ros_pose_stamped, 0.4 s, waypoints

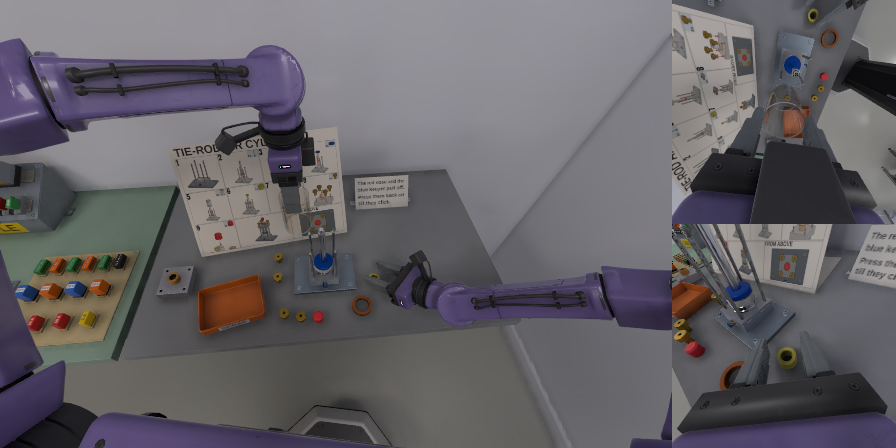R 482 -58 42, 50 74 -46, 83 -56 0, 44. L 494 128 296, 0 0 -100, -98 -19 0, 57. Base. Head 6 51. Camera 126 8 680, 62 6 -78, 10 -99 0
right_pose: {position: {x: 0.4815, y: -0.0576, z: 0.0415}, orientation: {x: -0.753, y: -0.401, z: -0.461, w: 0.244}}
right_gripper: {position: 0.0439}
left_pose: {position: {x: 0.4937, y: 0.1275, z: 0.2957}, orientation: {x: -0.771, y: 0.636, z: 0.002, w: 0.001}}
left_gripper: {position: 0.0570}
base: {forward: 0.0000, left: 0.0000, turn_left: 0.000}
head: {pan: 0.102, tilt: 0.898}

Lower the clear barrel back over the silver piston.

right_pose: {position: {x: 0.4814, y: -0.0576, z: 0.0415}, orientation: {x: -0.753, y: -0.401, z: -0.461, w: 0.244}}
left_pose: {position: {x: 0.4896, y: 0.0778, z: 0.3030}, orientation: {x: -0.771, y: 0.636, z: 0.000, w: -0.001}}
left_gripper: {position: 0.0470}
base: {forward: 0.0001, left: 0.0000, turn_left: 0.000}
